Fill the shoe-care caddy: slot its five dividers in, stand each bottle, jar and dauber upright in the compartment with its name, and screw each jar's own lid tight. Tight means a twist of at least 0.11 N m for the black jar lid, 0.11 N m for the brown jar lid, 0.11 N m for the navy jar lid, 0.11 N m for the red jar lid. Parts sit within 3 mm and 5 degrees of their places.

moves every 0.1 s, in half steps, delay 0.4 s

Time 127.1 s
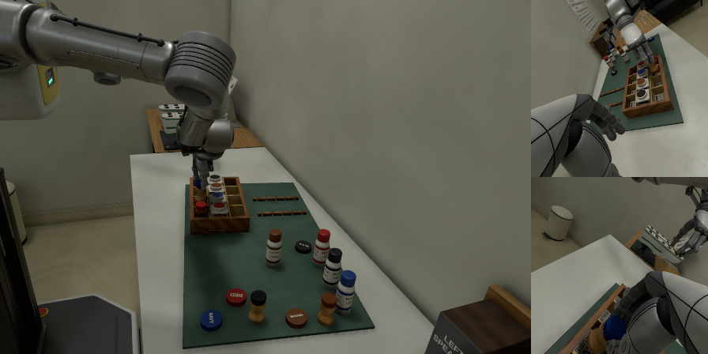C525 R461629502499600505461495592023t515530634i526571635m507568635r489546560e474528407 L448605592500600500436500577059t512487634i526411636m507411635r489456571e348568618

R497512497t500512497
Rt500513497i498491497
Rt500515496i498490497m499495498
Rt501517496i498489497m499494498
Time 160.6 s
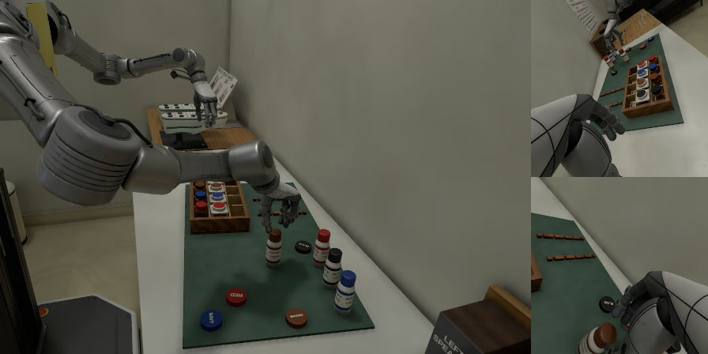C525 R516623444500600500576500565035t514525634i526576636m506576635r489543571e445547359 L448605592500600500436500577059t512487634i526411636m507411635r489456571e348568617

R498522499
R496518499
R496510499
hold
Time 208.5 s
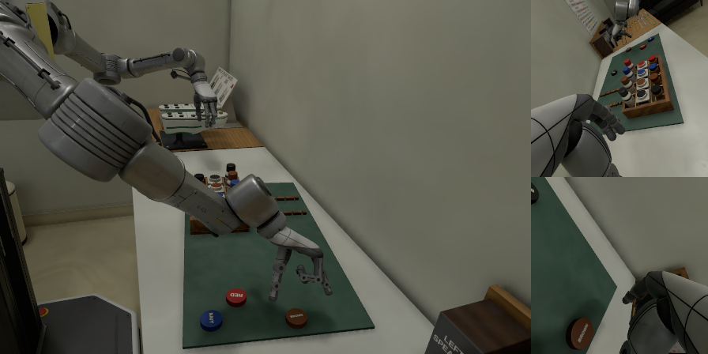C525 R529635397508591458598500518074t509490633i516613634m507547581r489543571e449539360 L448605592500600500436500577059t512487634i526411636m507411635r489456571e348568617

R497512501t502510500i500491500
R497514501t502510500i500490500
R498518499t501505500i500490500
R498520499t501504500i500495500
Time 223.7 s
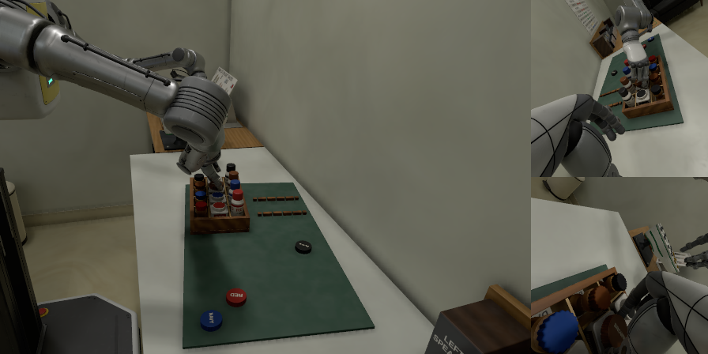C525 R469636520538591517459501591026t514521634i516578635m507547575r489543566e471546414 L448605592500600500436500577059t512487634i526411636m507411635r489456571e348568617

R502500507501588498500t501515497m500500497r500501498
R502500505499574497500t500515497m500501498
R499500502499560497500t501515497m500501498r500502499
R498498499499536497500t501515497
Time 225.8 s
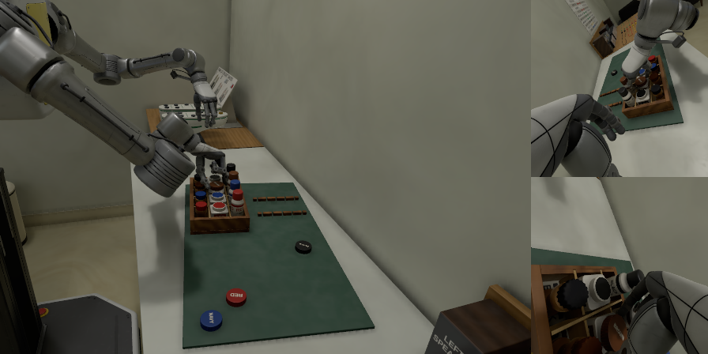C525 R469636521529591469573500568035t513516634i516585635m507547571r489546563e450584432 L448606593500600500436500577059t512487634i526411636m507411635r489456571e348568617

R498498487501400503500e549408428
R501498485501394503500e552390449
R501498485501394503500e555372483
R504496489501402504500
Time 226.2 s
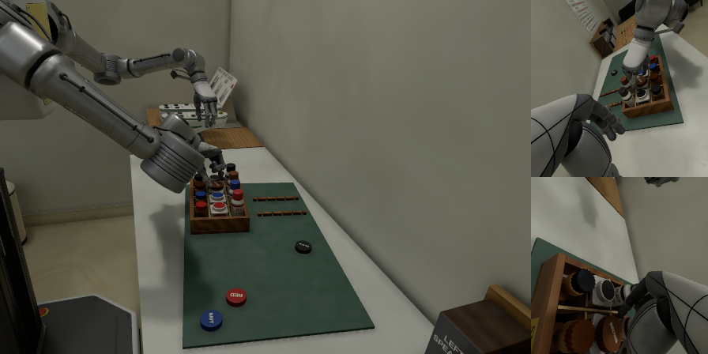C525 R469634520541590486532501595034t513516634i516585635m507547580r489544571e461570417 L448605592500600500436500577059t512487634i526411636m507411635r489456571e348568617

R505496491501414504500
R507494492501426504500
R507494492501440504500
R506496494499464502500
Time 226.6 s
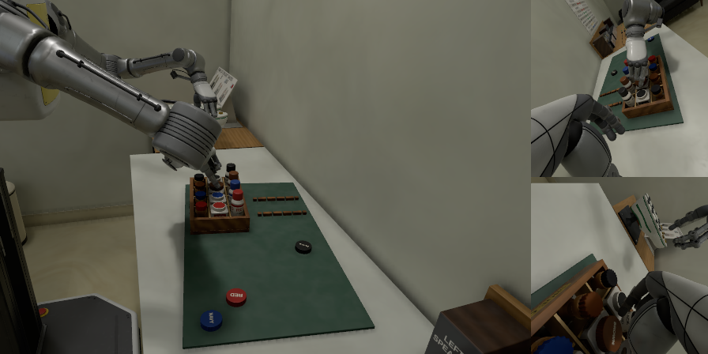C525 R468634520540590516460501591034t513516634i516585635m507547580r489543571e471546412 L448605593500600500436500577059t512487634i526411636m507411635r489456571e348568618

R502498494
hold
R499498496499500502500
hold
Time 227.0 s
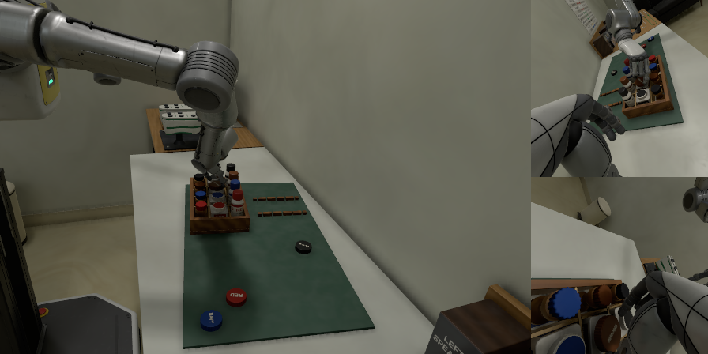C525 R469633519528590533424500565034t513516634i516585635m507547580r489543571e475530423 L448606593500600500436500577059t512487634i526411636m507411635r489456571e348568618

hold
R496506499i500498500
R496512499t500504500i500495500
R496514499i500495500
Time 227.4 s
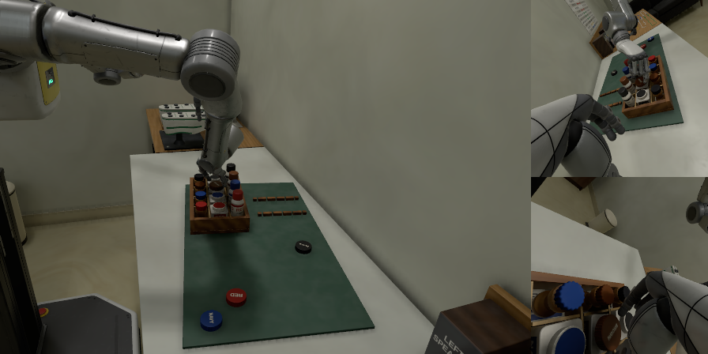C525 R469633519526591534420500560034t513516634i516585635m507547580r489543571e476526426 L448605592500600500436500577059t512487634i526411636m507411635r489456571e348568618

R499508497i500495500
R499504497t500499500i500495500
Ri501499500
Rt500505499i501494499m500500499r500500499
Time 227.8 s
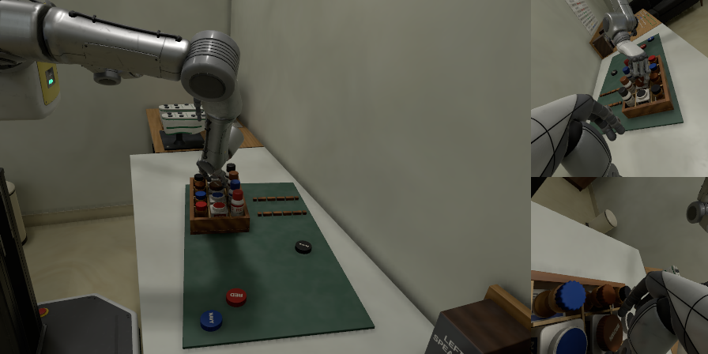C525 R469635519525591534420500560030t513518634i516582635m507547580r489543571e475528426 L448606593500600500436500577059t512487634i526411636m507411635r489456571e348568618

R499498497500504500500t501511499i502489498m500500497r500500497
R496500501500522500500t501514498i501486497m500500496
R495502502500544500500t500513498r500500497
R493502502500564500500t501515498i501486497m500500497r500500497
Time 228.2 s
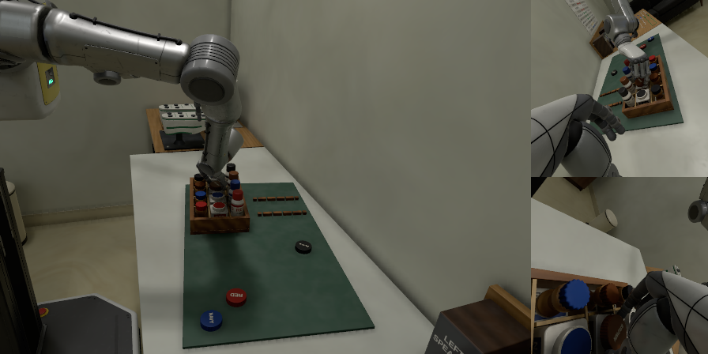C525 R469636519525591534420500560029t513518634i516579636m507547580r489543571e475529426 L448606593500600500436500577059t512487634i526411636m507411635r489456571e348568618

R492500504501578498500t501515498m500500497r500500497e455640423
R496500505501592498500t501516498m500500497r500500497
R497498508501602496500t501516498m500500497r500501497e431652484
R499498508501608496500t501515497m500500497r500501497e431636522
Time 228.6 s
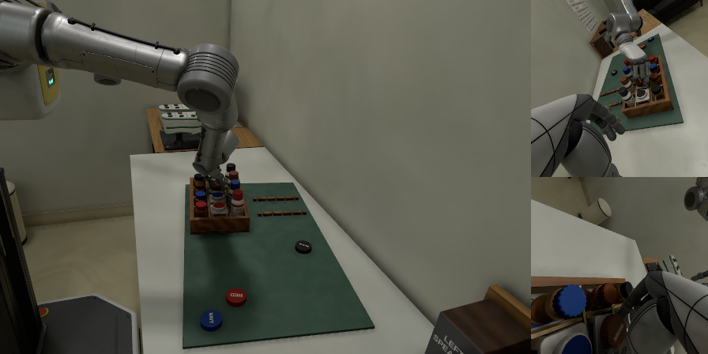C525 R469637520531591527434500575026t514520634i516577635m507547576r489543567e473541416 L448606593500600500436500577059t512487634i526411636m507411635r489456571e348568618

R502500507501608496500t501515497m500500497r500501497e436614556
R502500507501600496500t501515497m500501497r500501498
R502498505499588496500t501515497
R501498503499574497500t501515497m500501498r499502499
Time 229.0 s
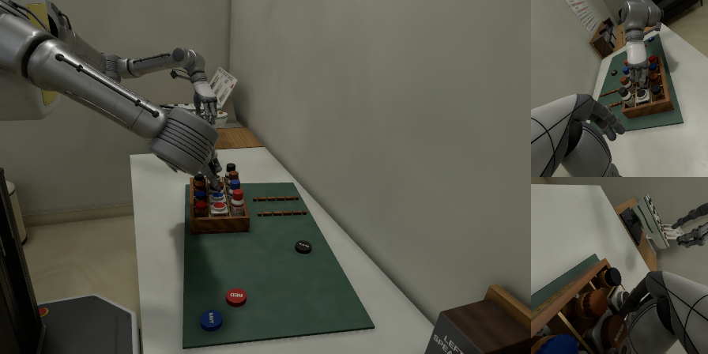C525 R469637520541591506484501599026t513520634i516577635m507547572r489544564e464563410 L448605592500600500436500577059t512487634i526411636m507411635r489456571e348568618

R502498501499562497500t501515497m500501499e466534566
R500498500499538497500t501515497
Rt501515497
Rt500515498
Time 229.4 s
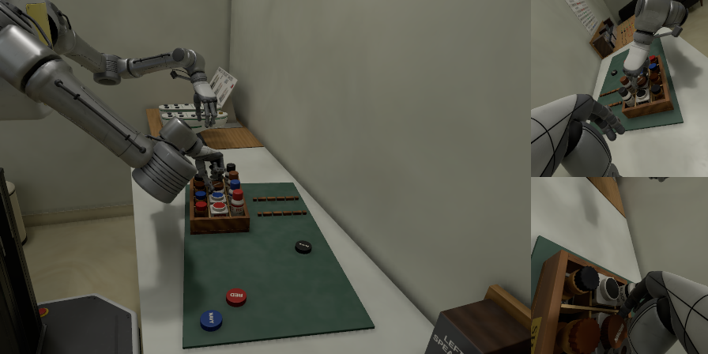C525 R469637521535591479552500586026t514520634i516577635m507548569r489545561e452583422 L448606593500600500436500577059t512487634i526411636m507411635r489456571e348568617

Rt500514498
Rt500511498i501490498
Rt500504499i500497499
R499496497t500500499i500501500
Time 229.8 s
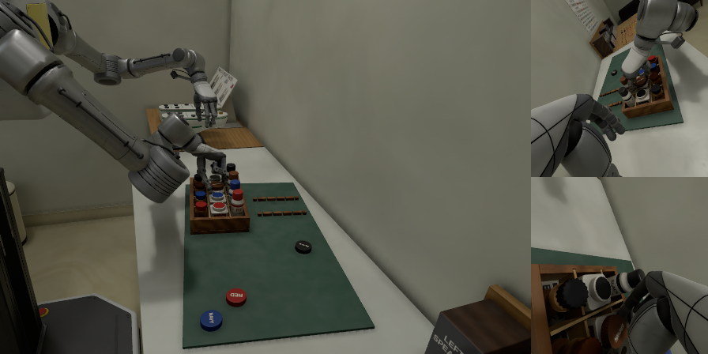C525 R470637521528591469574500567026t514520634i516577635m507548568r488547560e447587431 L448606593500600500436500577059t512487634i526411636m507411635r489456571e348568617

Rt500499500
hold
Rt500499500i500501500
Rt500498500i500503500
R499496497t499496500i500504500
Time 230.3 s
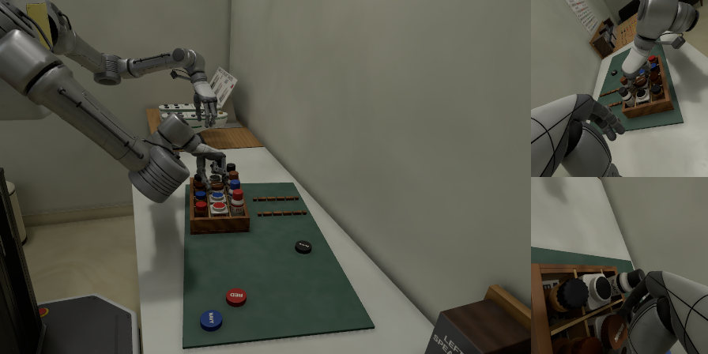C525 R469637521528591469574500567029t513519634i516579635m507548568r488547560e447587431 L448606593500600500436500577059t512487634i526411636m507411635r489456571e348568617

R499492497500496500500m500500501
R497486497500476500500t500499500i500503500m500499506r500498505
R496484494500454500500t500501500m500498508r500499505
R494488492500436500500m500499508r501499506e541454434
